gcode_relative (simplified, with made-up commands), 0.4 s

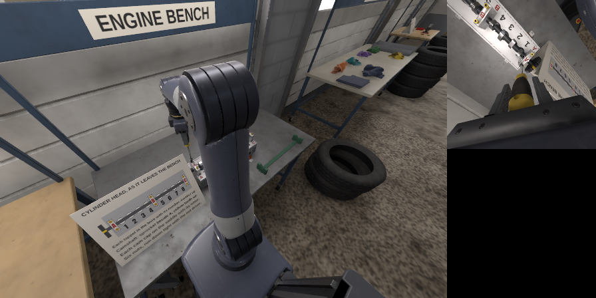R 468 -77 326, 0 1 -100, -87 49 0, 45. Base. Head -40 48. Camera 1 102 778, 51 -43 -74, -65 -76 0

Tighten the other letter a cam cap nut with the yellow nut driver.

G91 G1 X0.1 Y0.3 Z-0.4 A-0.4 B-0.2 C51.8 S45.0
